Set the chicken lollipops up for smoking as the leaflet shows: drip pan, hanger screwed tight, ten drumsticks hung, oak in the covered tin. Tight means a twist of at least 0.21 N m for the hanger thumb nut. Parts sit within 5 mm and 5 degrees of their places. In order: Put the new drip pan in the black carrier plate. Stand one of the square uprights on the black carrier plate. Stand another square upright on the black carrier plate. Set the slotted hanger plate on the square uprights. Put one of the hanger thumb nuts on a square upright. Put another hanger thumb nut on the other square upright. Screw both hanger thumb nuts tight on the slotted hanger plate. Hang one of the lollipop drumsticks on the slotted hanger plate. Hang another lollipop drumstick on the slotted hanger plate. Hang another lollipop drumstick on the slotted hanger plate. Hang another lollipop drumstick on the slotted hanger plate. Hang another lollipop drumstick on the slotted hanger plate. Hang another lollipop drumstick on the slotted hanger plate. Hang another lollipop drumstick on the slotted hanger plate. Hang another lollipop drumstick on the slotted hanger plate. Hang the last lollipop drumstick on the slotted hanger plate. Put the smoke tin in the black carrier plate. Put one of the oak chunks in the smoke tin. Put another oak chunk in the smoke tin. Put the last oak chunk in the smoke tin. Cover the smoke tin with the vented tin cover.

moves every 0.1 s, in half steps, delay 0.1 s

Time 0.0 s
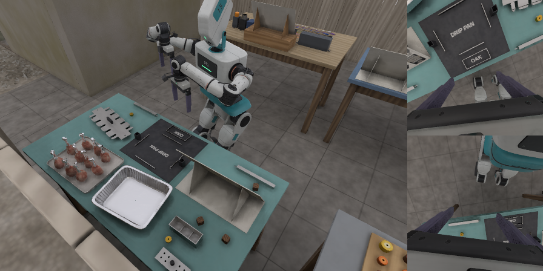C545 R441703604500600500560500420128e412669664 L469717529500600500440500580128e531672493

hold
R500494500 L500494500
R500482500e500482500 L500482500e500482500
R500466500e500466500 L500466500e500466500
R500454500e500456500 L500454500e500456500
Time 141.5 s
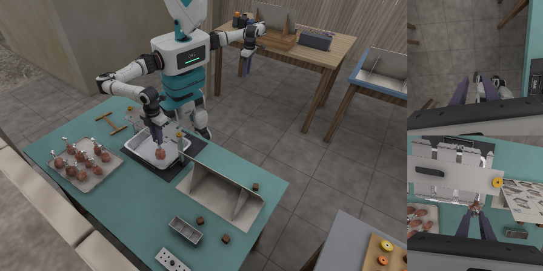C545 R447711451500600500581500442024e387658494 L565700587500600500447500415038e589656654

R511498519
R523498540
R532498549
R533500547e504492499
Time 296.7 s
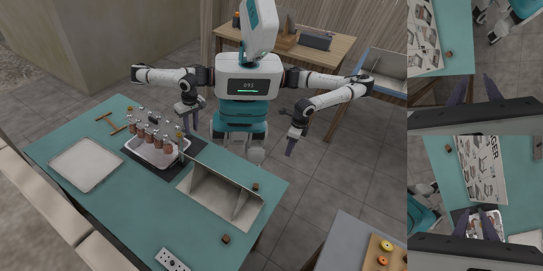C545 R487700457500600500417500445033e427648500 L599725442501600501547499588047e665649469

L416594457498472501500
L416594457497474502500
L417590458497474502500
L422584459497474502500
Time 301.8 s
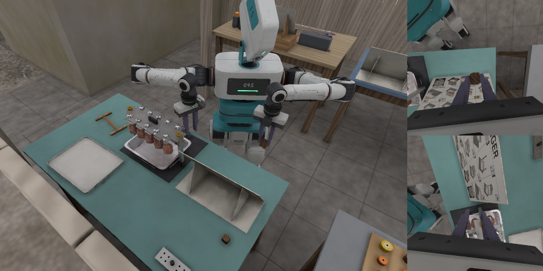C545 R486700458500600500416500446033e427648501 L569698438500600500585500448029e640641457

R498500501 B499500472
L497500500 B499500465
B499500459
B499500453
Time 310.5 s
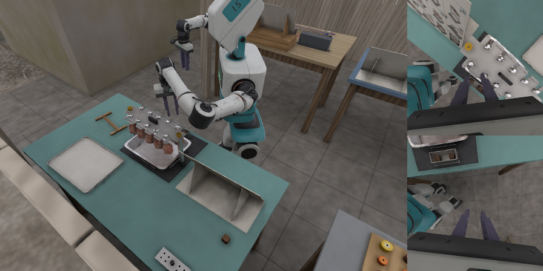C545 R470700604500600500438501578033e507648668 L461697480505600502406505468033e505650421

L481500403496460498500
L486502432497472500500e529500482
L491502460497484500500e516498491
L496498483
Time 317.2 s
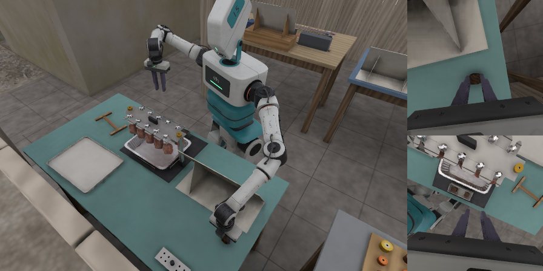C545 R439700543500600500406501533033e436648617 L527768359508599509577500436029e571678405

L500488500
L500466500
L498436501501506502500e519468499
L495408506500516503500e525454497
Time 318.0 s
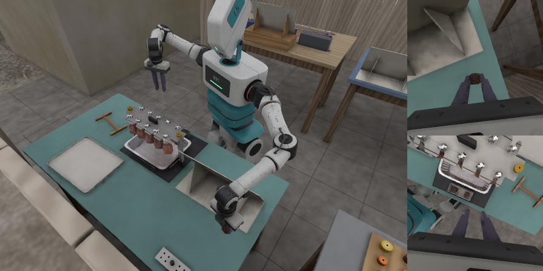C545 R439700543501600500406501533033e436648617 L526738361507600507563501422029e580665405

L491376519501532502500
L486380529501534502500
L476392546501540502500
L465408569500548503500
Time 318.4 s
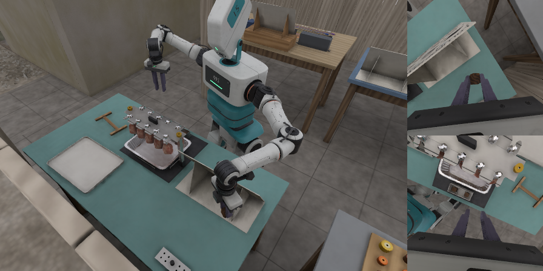C545 R439700543501600500406501533033e436648617 L524714365506600505545502411029e580659405

L457432589500552503500e495476503
L452458602500552503500e492478503
L448480610501550502500
L444494612501550502500
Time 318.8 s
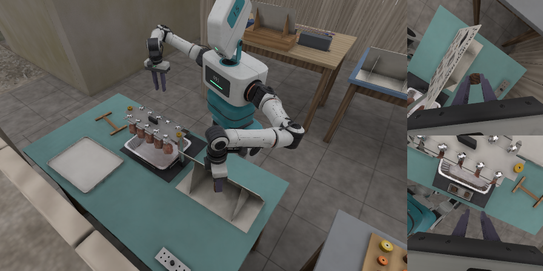C545 R439700543501600500406501533033e436648617 L515698384505600501508501400029e579654406

L443502613501550502500
L444504615501548502500
L444502615501548502500e445484505
L442502616501548502500e438476509
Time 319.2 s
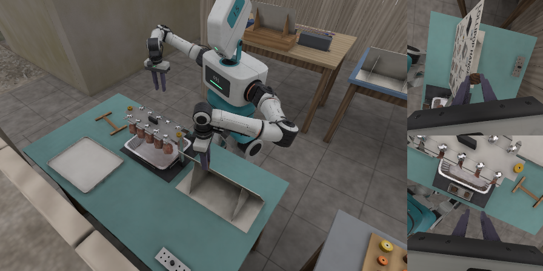C545 R439700543500600500406500533033e436648617 L502698411504600498466499406029e569651406

L443502613500548500500
L443502613500548500500
L444502615500548500500
L444502615500548500500
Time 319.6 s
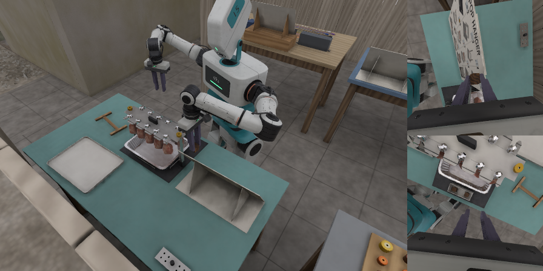C545 R439699543500600500406500533033e436648617 L489698436503600495434498425029e551646410

L446502611498548501500
L447500608498546501500
L455500593500538500500e427484546
L468500566500528500500
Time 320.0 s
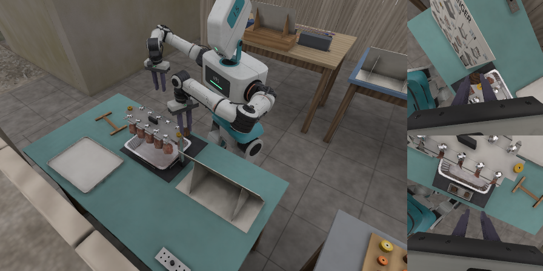C545 R439700543500600500406500533033e436648617 L479698458502600492414497450029e536644417

L482500537500516500500
L493500515
hold
L500500500501500502500
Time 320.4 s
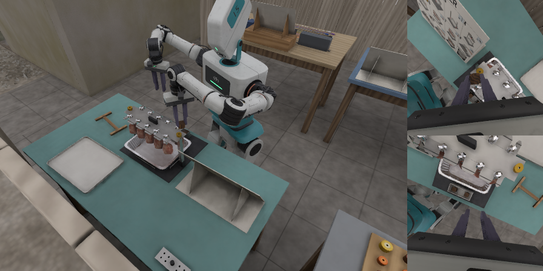C545 R439700543500600500406500533033e436648617 L474698467501600491407498462029e528642423

hold
hold
B499500497
B498500487
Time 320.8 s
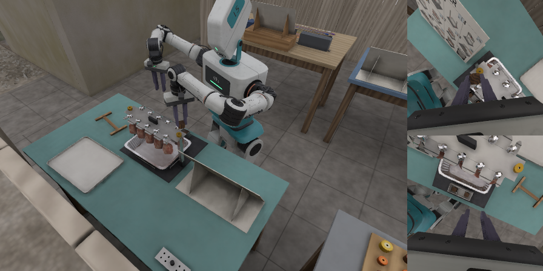C545 R439700543500600500406501533033e437648617 L474698468500600492407497462029e528642423

B496500473
R500500503 B493500459
L500500503 B491500448
L500500503 B490501439
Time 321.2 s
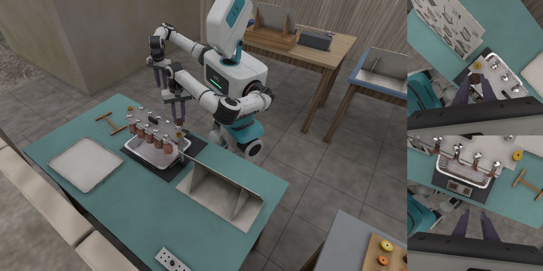C545 R441700552501600500408501540033e444648626 L471698474500600492405498469029e522642425

R501500502 B489501432
L500500500500502500500 B489501428
B489501428
B489501430
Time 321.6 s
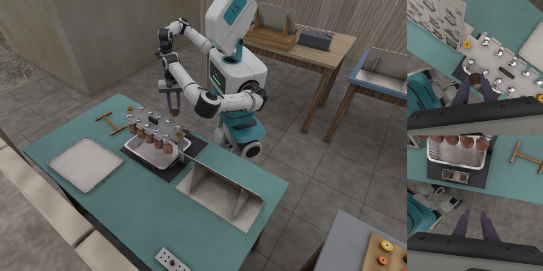C545 R452700579500600500420501560033e476648652 L463698496498600492400498493029e498642439

B489500435
B490500443
B492500453
L499500498 B495501465
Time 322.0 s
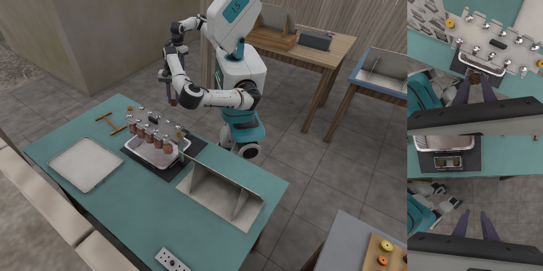C545 R464700597500600499432501573033e496648663 L460698514497600492401498510029e488642449

B497501478
R498500497
L500500497500498500500
hold
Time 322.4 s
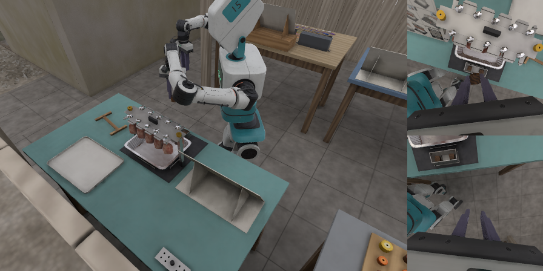C545 R470699604500600499437501578033e506648667 L460698521496600493402497517029e483642454

hold
hold
L500524503500506500500
L500552507500512500500
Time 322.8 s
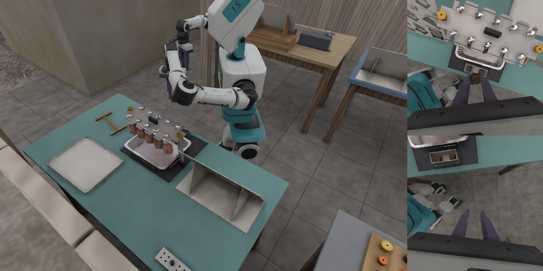C545 R469700604500600500437501578033e506648667 L460698520496600493402497517029e482643454

L500588510497520500500
L501614512497528500500
L500628514497532500500
L501630516498532501500
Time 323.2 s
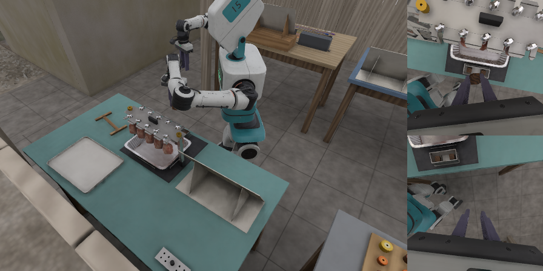C545 R469700604500600500437501578033e506648667 L460716522496600491405499531029e480651455

L501628516498530501500
L500620514498528501500e489552520
L501594512498522501500e492540520
L500564507498516501500
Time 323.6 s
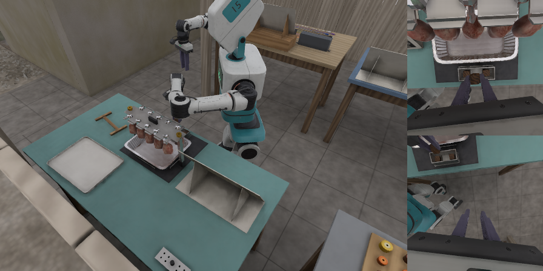C545 R469700604500600500437500578033e506649667 L460747526493599490416500554029e476667460

L500532503
L500510500500502500500
hold
L500498500
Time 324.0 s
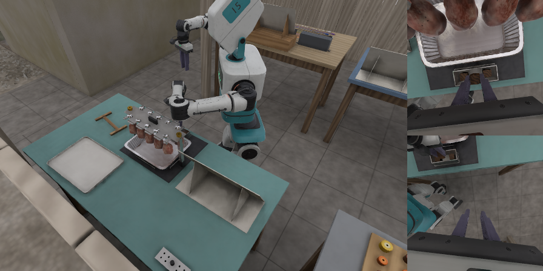C545 R469700604500600500437500578033e506649667 L460753526493599490419500558029e476669461

hold
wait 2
L497514500
L497532500
L497544500
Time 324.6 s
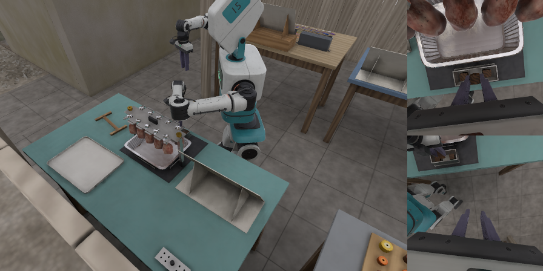C545 R469700604500600500437500578033e506649667 L460754526493599490419500558029e475670461

L498548501
L500542500
L500532500
L502518499
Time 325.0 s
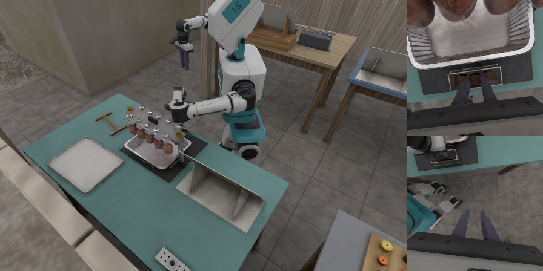C545 R469700604500600500437500578033e506649667 L460764526493599490419500558029e475675462

hold
hold
hold
L498500501500500500514
hold
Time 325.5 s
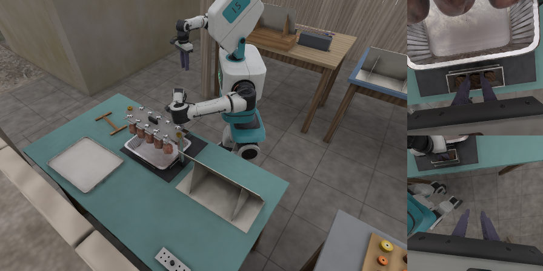C545 R469700604500600500437501578033e506649667 L460766526493599490419500558029e475677462

L500500500
hold
L500494500
L500472500
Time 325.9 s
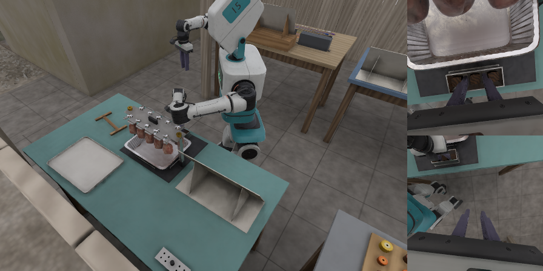C545 R469700604500600500437500578033e506649667 L460766526493599490419500558043e475676462

L500448500
L500438500
L500442500
L502464499
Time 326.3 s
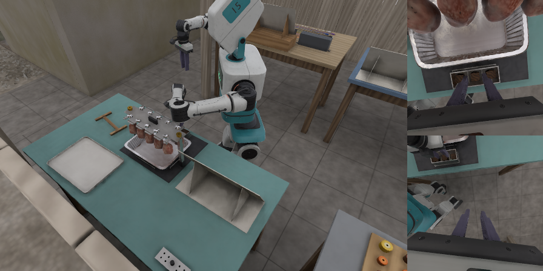C545 R469700604500600500437501578033e506649667 L460755526492599490419500558043e476670460

hold
L500500500
hold
L497502502500500500460
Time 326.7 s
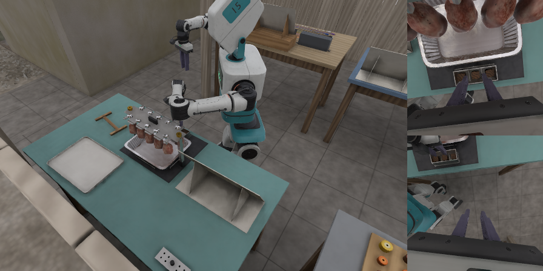C545 R469700604500600500437501578033e506649667 L460752526493599490419500558043e476669460

L484506511505500497460
L470510523508500494460
L461512532511500492500
L459516536511500492463
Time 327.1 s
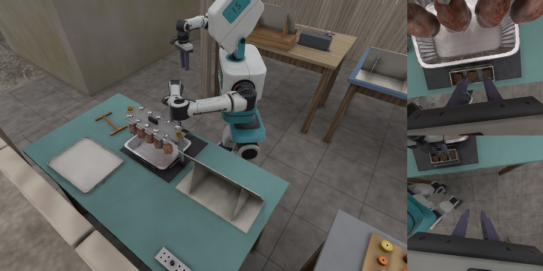C545 R469700604500600500437500578033e506649667 L456753529495600493419500558038e475671462

L467524526508500494500
L483528514506500498500
L492518506
hold
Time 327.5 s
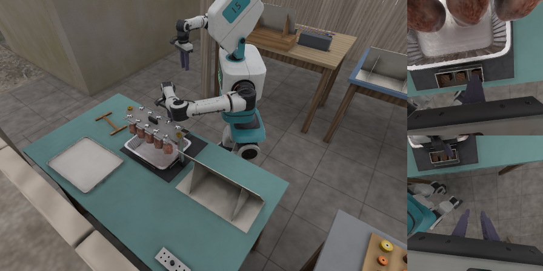C545 R469700604500600500437500578033e506649667 L450758535500600500419500558000e475675466

L500500500500500500500
hold
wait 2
L500504500
L500508500
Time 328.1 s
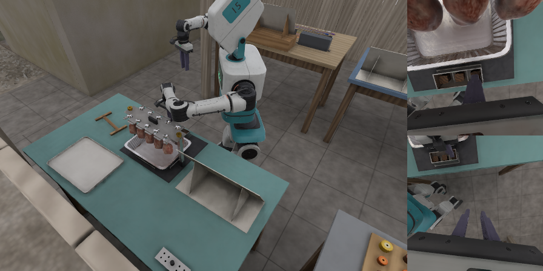C545 R469700604500600500437500578033e506649667 L449759535500600500419500558000e475676466

L500510500
L500512500
L500512500
L500512500
